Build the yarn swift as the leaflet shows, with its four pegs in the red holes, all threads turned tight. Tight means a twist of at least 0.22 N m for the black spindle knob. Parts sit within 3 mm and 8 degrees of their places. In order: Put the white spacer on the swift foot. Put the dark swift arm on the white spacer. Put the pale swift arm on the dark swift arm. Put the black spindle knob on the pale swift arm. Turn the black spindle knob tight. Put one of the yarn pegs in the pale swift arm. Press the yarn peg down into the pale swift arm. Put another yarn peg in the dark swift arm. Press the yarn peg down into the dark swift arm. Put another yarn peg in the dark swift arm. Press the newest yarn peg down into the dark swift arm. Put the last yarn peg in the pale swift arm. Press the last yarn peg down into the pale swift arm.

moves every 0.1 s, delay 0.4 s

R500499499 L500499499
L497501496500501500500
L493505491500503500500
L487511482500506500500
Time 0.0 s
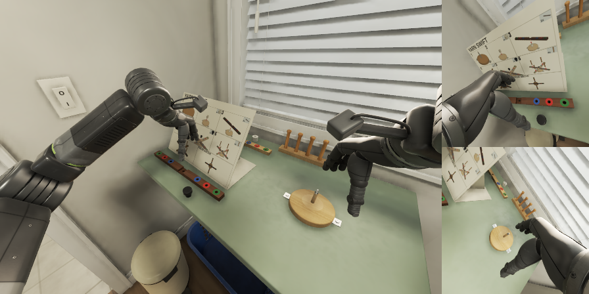C532 R559566305500600500521500598096t515488623i521606624m504606625r487607622l472604602e622540247 L472571355500600500479500402096t515512623i521394624m504394625r487393622l472396602e403560303 E512523

L481517474500509500500
L476522467500511500500
L473525464500513500500
L472527463500513500500
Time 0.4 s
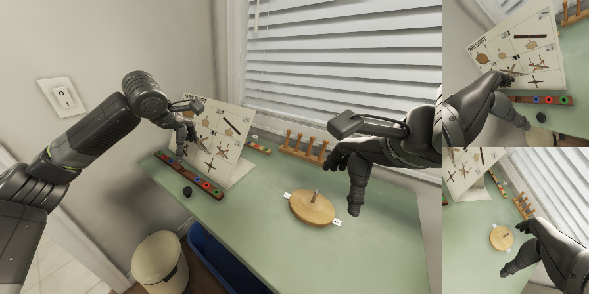C533 R559566305500600500521500598096t515488623i521606624m504606625r487607622l472604602e622540247 L471572353500600500478500402096t515512623i521394624m504394625r487393622l472396602e401561302 E512523

L472527463500513500500
L473526463500513500500
L474524464499513500500
L477521469499511500500
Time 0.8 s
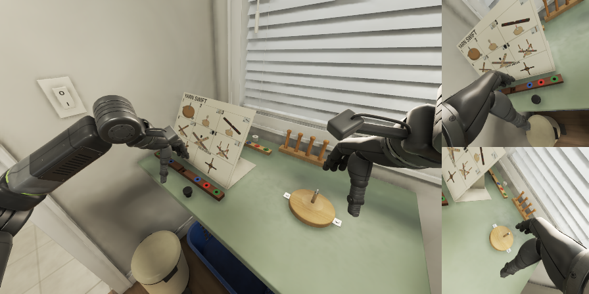C532 R559565305500600500521500598096t515488623i521606624m504606625r487607622l472604602e622540247 L461581340500600500462500407096t515512623i521394624m504394625r487393622l472396602e388566291 E512523

L483516476499508500500
L490510485500505500500
hold
L499500498
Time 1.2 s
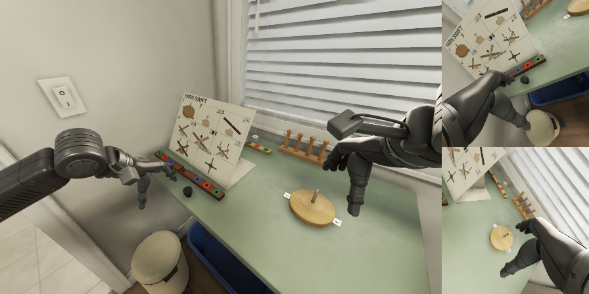C532 R559566306500600500521500598096t515488623i521606624m504606625r487607622l472604602e622540247 L450592327500600500446500416096t515512623i521394624m504394625r487393622l472396602e373567272 E512523

hold
hold
hold
hold
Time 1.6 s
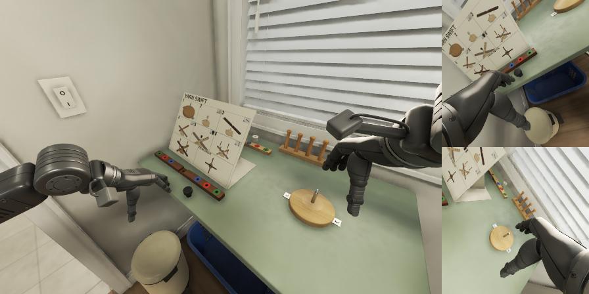C532 R559566306500600500521500598096t515488623i521606624m504606625r487607622l472604602e622540247 L447596322500600500441500419096t515512623i521394624m504394625r487393622l472396602e367564261 E512523

L501498498
hold
hold
L500498499
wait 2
R500498499 L500498499
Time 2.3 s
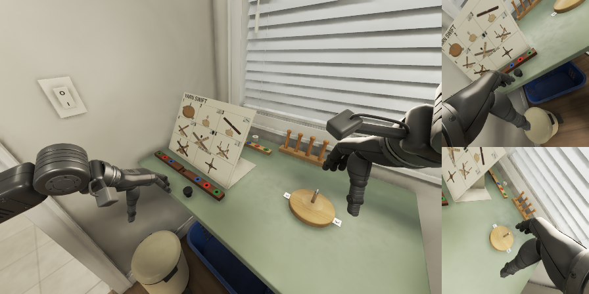C532 R559566306500600500521500598096t515488623i521606624m504606625r487607622l472604602e622540247 L447596322500600500441500419096t515512623i521394624m504394625r487393622l472396602e367564261 E512523

R500493498e499500501 L500493498e500495499
R500486497501500500500e498496501 L500486498e500490498
R500478497e497489499 L501478498501500499500e501484498
R500473497e496485499 L501473498e502484500
R501473498e495484500 L500472498e503486501
R501474499e496483499 L500473499e503485501
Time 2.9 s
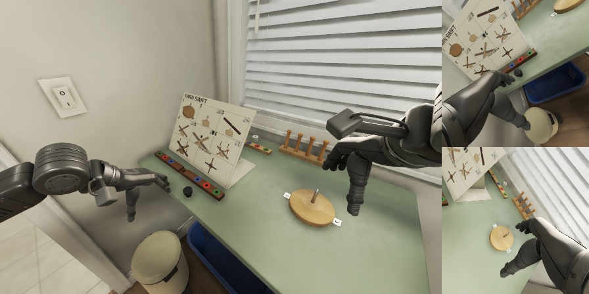C532 R559565306500600500521500598096t515488623i521606624m504606625r487607622l472604602e622540248 L447595322500600500441500419096t515512623i521394624m504394625r487393622l472396602e367564261 E512523

R500476499e497481497 L500476500e503483500
R500475499e497479496 L501475500e503481500
R501477499e497479496 L501477499e503481500
R501478500e497480496 L501478499e503482500
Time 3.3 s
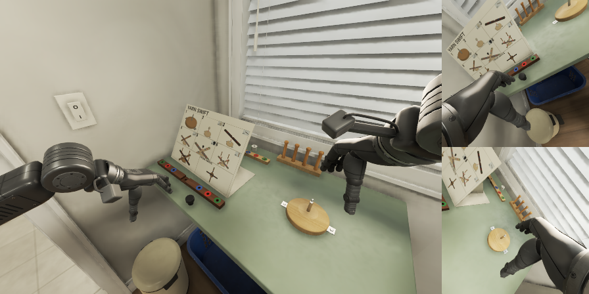C530 R560565311500600500521500598096t515488623i521606624m504606625r487607622l472604602e622544253 L448595327501600501441501419096t515512623i521394624m504394625r487393622l472396602e369567267 E512523

R501479500e497481497 L500478500e502483499
R500478500e497480498 L501478500e503482500
R501477500e497480498 L500477500e503482500
R501479500e497481498 L501478499e503483500
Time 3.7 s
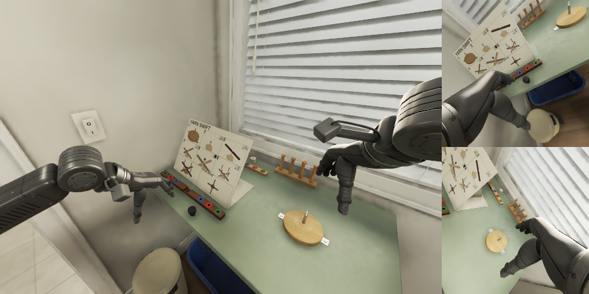C527 R561567317500600500521500598096t515488623i521606624m504606625r487607622l472604602e621548258 L449597333501600501441501419096t515512623i521394624m504394625r487393622l472396602e371571273 E512523

R501483500e498484498 L501482499499500501500e503485500
R501489500e499488499 L501489499e503489500
R501495500500500500500 L501495500e502496500
hold
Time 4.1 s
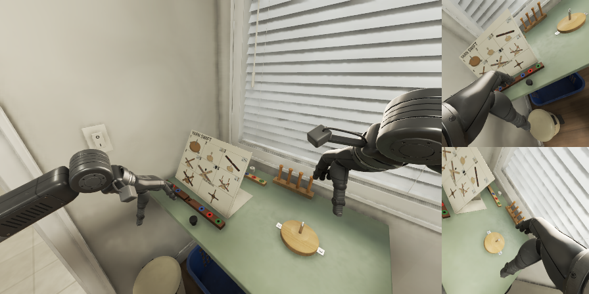C525 R562568322500600500521500598096t515488623i521606624m504606625r487607622l472604602e621550261 L450598338501600501441501419096t515512623i521394624m504394625r487393622l472396602e373575277 E512523

hold
hold
hold
hold
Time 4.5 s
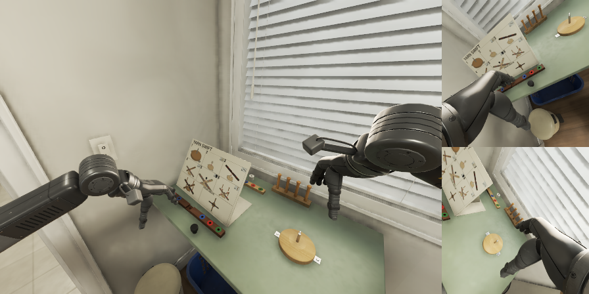C524 R563572325500600500521500598096t515488623i521606624m504606625r487607622l472604602e622554264 L451602341500600500441500419096t515512623i521394624m504394625r487393622l472396602e375578280 E512523

B501501504
B505504514
B509509528
B513513542
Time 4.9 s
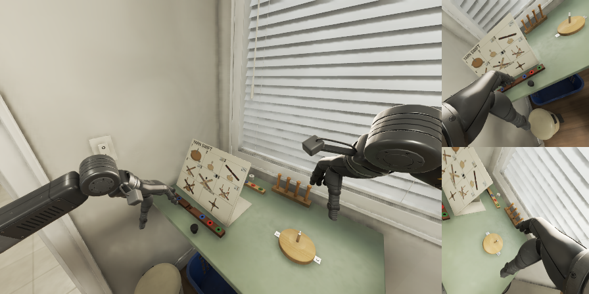C524 R563572325500600500521500598096t515488623i521606624m504606625r487607622l472604602e622554264 L451602341500600500441500419096t515512623i521394624m504394625r487393622l472396602e375579280 E512523

B517516553
B520519562
B522522569
B523523574
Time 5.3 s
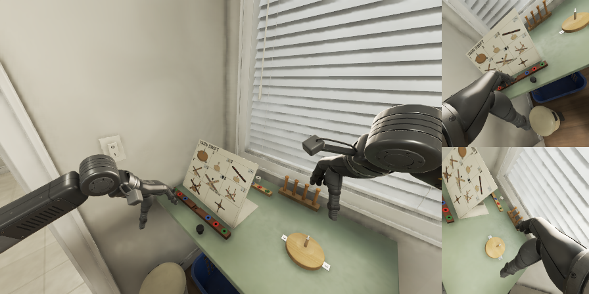C524 R563572325500600500521500598096t515488623i521606624m504606625r487607622l472604602e622554262 L451602341500600500441500419096t515512623i521394624m504394625r487393622l472396602e376579282 E512523

B523524577
B523524576
R499498498500500500500 B523523573
B521521569
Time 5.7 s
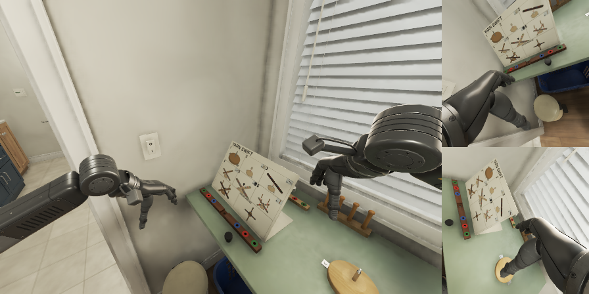C524 R563572325500600500521500598096t515488623i521606624m504606625r487607622l472604602e621554264 L451602341500600500441500419096t515512623i521394624m504394625r487393622l472396602e375579280 E512523

B519520563
B516516553
B514513542
R502499498 B509509529
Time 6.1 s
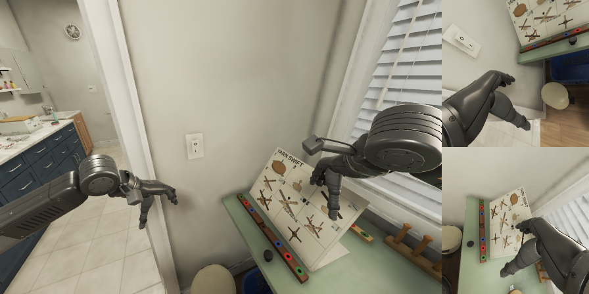C524 R563572325500600500521500598096t515488623i521606624m504606625r487607622l472604602e622554263 L451602341500600500441500419096t515512623i521394624m504394625r487393622l472396602e375579280 E512523

B505505516
hold
hold
hold
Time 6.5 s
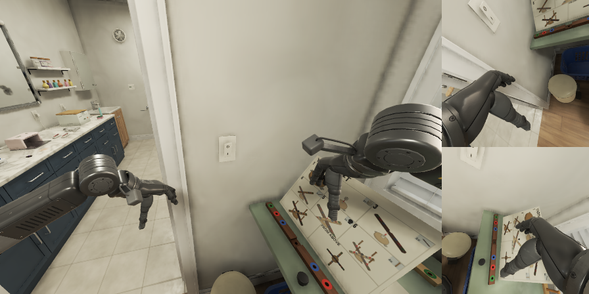C524 R563572325500600500521500598096t515488623i521606624m504606625r487607622l472604602e623554261 L451602341500600500441500419096t515512623i521394624m504394625r487393622l472396602e377579280 E512523

hold
hold
hold
hold
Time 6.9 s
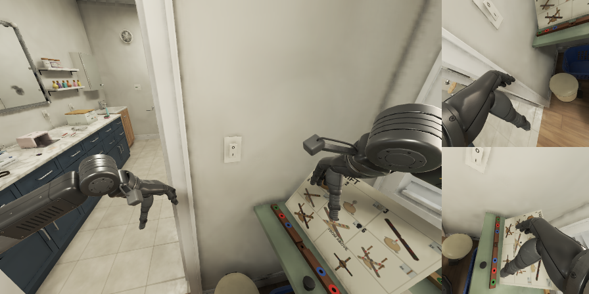C524 R563572325500600500521500598096t515488623i521606624m504606625r487607622l472604602e622554263 L451602341500600500441500419096t515512623i521394624m504394625r487393622l472396602e375579280 E512523

hold
E498500
E485504
E460511
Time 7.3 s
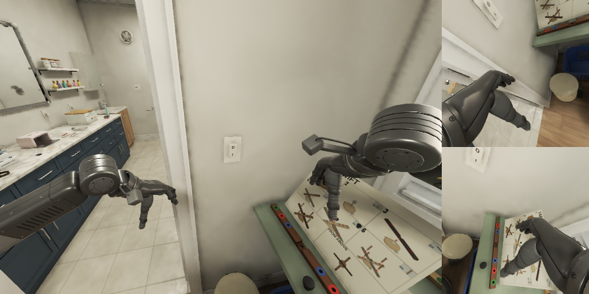C524 R563572325500600500521500598096t515488623i521606624m504606625r487607622l472604602e622554264 L451602341500600500441500419096t515512623i521394624m504394625r487393622l472396602e375579280 E512523

E428519
E396528
E370534
E353539
E346541
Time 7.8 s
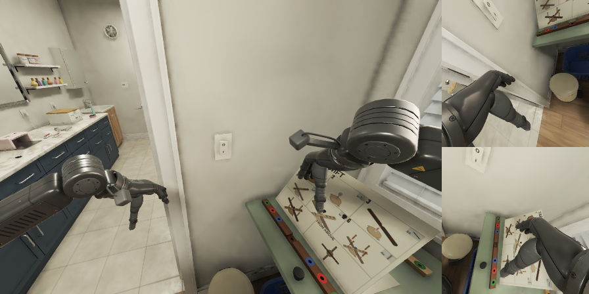C526 R554571330500600500512500599096t515488623i521606624m504606625r487607622l472604602e618553275 L441601336500600500449500414096t515512623i521394624m504394625r487393622l472396602e371578269 E507524

E350540
E365536
E390529
E423520
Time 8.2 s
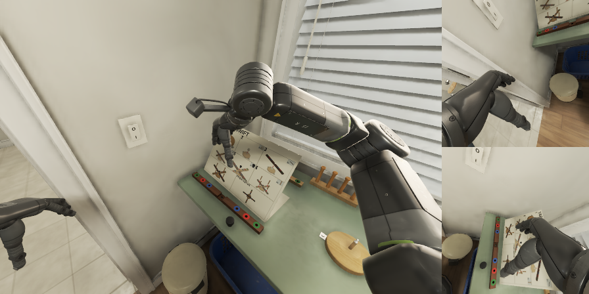C532 R502569344500600500467500594096t515488623i521606624m504606625r487607622l472604602e584550322 L398598299500600500492500400096t515512623i521394624m504394625r487393622l472396602e365575208 E480531

hold
hold
hold
hold
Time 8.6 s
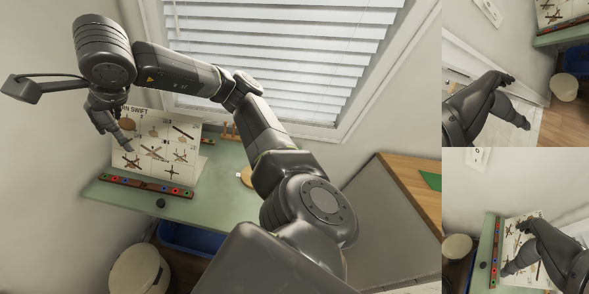C541 R431565323500600500417500556096t515488623i521606624m504606625r487607622l472604602e509547355 L375595225500600500554500416096t515512623i521394624m504394625r487393622l472396602e403572132 E443541

hold
hold
hold
L503495497500501500500
L505491493
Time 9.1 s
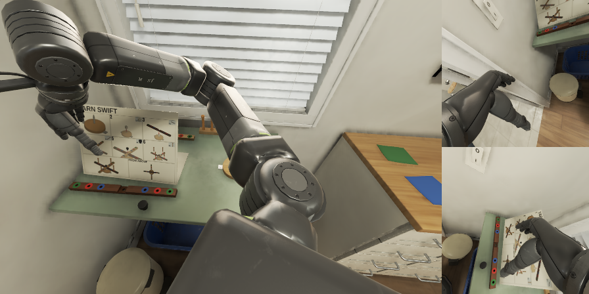C543 R422565316500600500412500547096t515488623i521606624m504606625r487607622l472604602e496546355 L376594212500600500562500421096t515512623i521394624m504394625r487393622l472396602e414571123 E438543

L506487490500502500500
L506487489
L505491493
hold
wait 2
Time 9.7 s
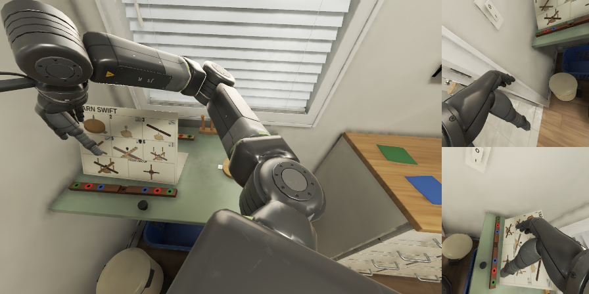C543 R422565316500600500412500547096t515488623i521606624m504606625r487607622l472604602e496546355 L377592210500600500561500421096t515512623i521394624m504394625r487393622l472396602e415569121 E438543

hold
B500500501
B496498510
B490494526
B484489544
B480485558
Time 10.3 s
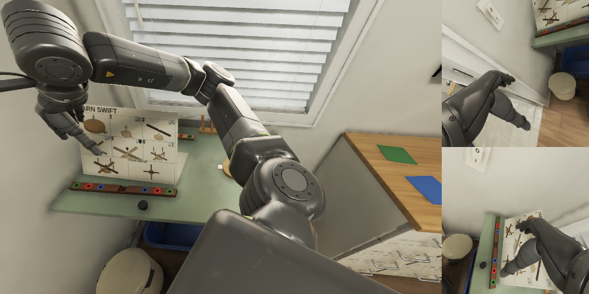C543 R422565316500600500412500547096t515488623i521606624m504606625r487607622l472604602e496546355 L378590208500600500560500420096t515512623i521394624m504394625r487393622l472396602e417567119 E438543

B478484563
B477484563
B480486556
B484489545
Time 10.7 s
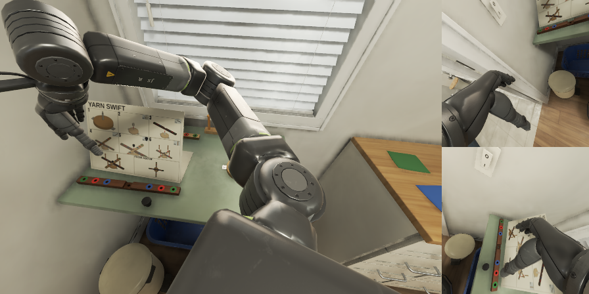C543 R422565316500600500412500547096t515488623i521606624m504606625r487607622l472604602e498546355 L379590208501600500560499420096t515512623i521394624m504394625r487393622l472396602e418567119 E438543

B491494527
hold
hold
hold
